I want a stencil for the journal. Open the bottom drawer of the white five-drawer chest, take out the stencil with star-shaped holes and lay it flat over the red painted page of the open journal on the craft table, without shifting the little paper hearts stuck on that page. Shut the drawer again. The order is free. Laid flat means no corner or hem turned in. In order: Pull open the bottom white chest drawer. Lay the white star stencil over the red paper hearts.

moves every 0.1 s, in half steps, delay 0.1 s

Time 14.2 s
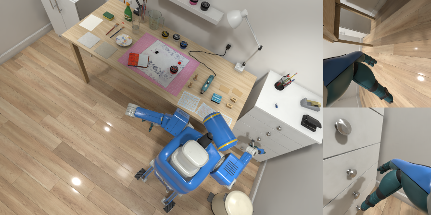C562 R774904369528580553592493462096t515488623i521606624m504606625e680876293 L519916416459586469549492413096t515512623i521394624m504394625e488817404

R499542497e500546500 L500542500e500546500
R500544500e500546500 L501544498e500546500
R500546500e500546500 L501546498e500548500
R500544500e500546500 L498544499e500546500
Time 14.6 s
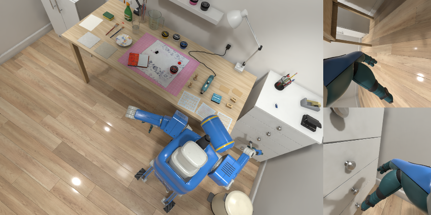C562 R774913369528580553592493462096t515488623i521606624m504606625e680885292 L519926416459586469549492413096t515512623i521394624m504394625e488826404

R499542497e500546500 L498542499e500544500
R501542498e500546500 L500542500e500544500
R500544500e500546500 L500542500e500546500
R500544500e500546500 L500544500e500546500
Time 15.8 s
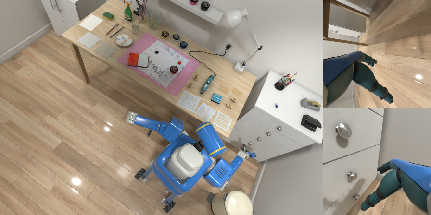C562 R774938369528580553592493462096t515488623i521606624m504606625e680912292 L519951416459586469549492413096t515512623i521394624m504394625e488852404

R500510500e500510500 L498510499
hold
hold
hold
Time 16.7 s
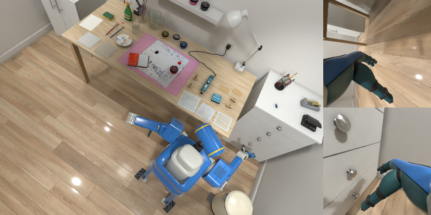C562 R774942369528580553592493462096t515488623i521606624m504606625e680916292 L519955416459586469549492413096t515512623i521394624m504394625e488856405

R500554500e497546501 L500554500e501556498
R498554499e497548501 L501554498e502556496
R498548499e497548501 L501548498e501550498
R501540498e500546500 L500542500e500544500
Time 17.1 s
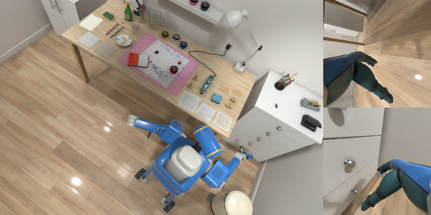C562 R774953369528580553592493462096t515488623i521606624m504606625e680925293 L519966416459586469549492413096t515512623i521394624m504394625e488866404

R501542498e500546500 L500542500e500544500
R500542500e500546500 L500544500e500546500
R500544500e500546500 L500542500e500546500
R500544500e500546500 L500544500e500546500
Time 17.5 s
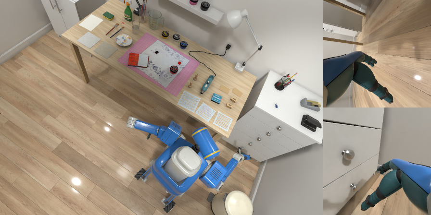C562 R774962369528580553592493462096t515488623i521606624m504606625e680935293 L519975416459586469549492413096t515512623i521394624m504394625e488876404

R500544500e500546500 L500544500e500546500
R500540500e501544498 L500540500e500542500
R500530500e504542497 L500530500e498532504
R501514498e504528497 L499516497e500518504
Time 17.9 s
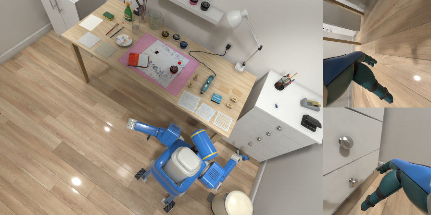C562 R774971369528580553592493462096t515488623i521606624m504606625e680944293 L519984416459586469549492413096t515512623i521394624m504394625e488885404

hold
hold
hold
hold
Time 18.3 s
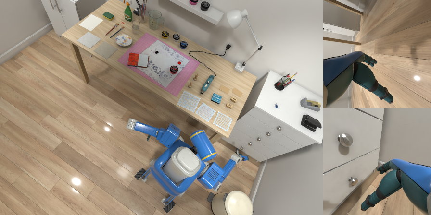C562 R774972369528580553592493462096t515488623i521606624m504606625e680947292 L519985416459586469549492413096t515512623i521394624m504394625e488887405

hold
R507504514t500508501i500493501m500492500
R516510532t500512501i500488501m500488500 L500498500
R526516548t500512501i500486501m500488500
R532520555t500512500i500489500m500488500
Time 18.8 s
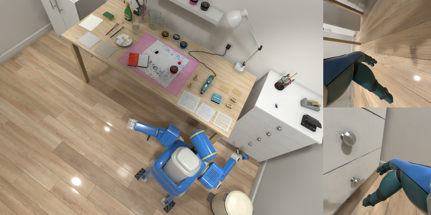C562 R776974373528580553592493462084t515497624i521596626m504597625e682947295 L519985416459586469549492413096t515512623i521394624m504394625e488887405

R533524557t500512500i500489500m500488500
R531528557t500512500i500489500m500488500
R526530548t500504500i500499500m500499500
R521532539t501513499i500493499m500497499
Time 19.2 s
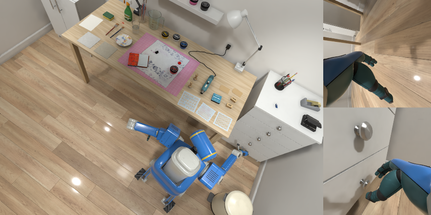C562 R783979384528580553592493462057t515511624i521582626m504583625e686944307 L519985416459586469549492413096t515512623i521394624m504394625e488887405

R515530529t500502500i500498500m500499500
R512526521t500512499i500490499m500493499
R508520515t499498500i500499500m500496500
R506516510i500501500 L500498500
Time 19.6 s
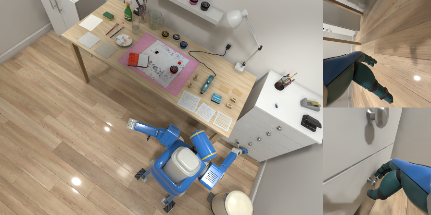C562 R786985389528580553592493463045t515519624i521577625m504580625e689942315 L519985416459586469549492413096t515512623i521394624m504394625e488887405

hold
hold
R499498502
hold
Ri501503500
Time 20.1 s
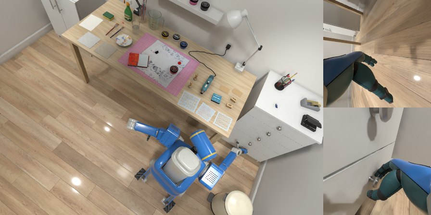C562 R786987390528580553592493462048t515515624i521578625m504579625e689941317 L519985416459586469549492413096t515512623i521394624m504394625e488887405

Rt500505500i501496500m500496500
hold
Rm500496500
Rt500504500i500496500m500496500
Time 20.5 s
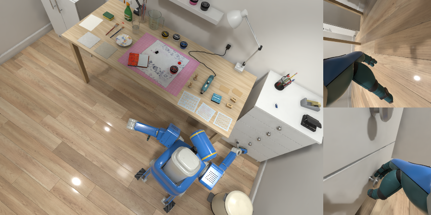C562 R786987390528580552592493462042t515519624i521575625m504576625e689941317 L519985416459586469549492413096t515512623i521394624m504394625e488887405

Rt500503500i500496500m500496500
Rt500503500i500496500m500496500
Rt500503500i500496500m500496500
Rt500503500i500496500m500496500
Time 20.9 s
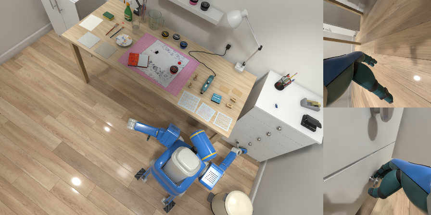C562 R786987391528580553592493462034t515522624i521571625m504571625e690941317 L519985416459586469549492413096t515512623i521394624m504394625e488887405

Rt500504500i500496500m500496500
Rt500504500i500496500m500501500
Rt500504500i500496500
Rt500504500i500496500
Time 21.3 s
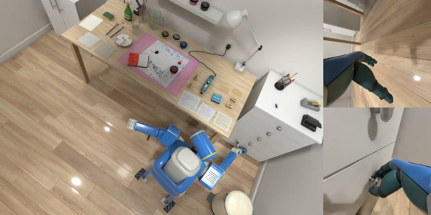C562 R786987391528580553592493462027t515526624i521566625m504570625e690941317 L519985416459586469549492413096t515512623i521394624m504394625e488887405

Rt500504500i500496500
Rt500501500i501500500
Rt501511497i500494498m500496499
Rt502521493i499487495m500493498
Rt503528489i499482493m500490497
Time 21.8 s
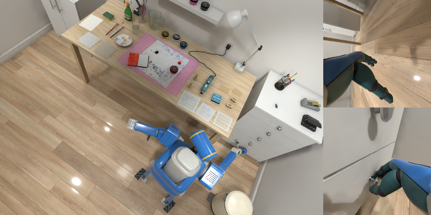C562 R786987391528580553592493463023t515529624i521564625m504570625e690941317 L519985416459586469549492413096t515512623i521394624m504394625e488887405

Rt502520493i499487496m500494498
Ri499487496m500494498
Rt502523492i499485495m501494498
Rt502521492i499486495
Rt502523492i500485495
Rt501518494i500488496m500495499
R500496496t502523492i500485495m500493498
R493496486t502526490i499484494m500492497
R484496473t502527489i499483494
R473496454t502527489
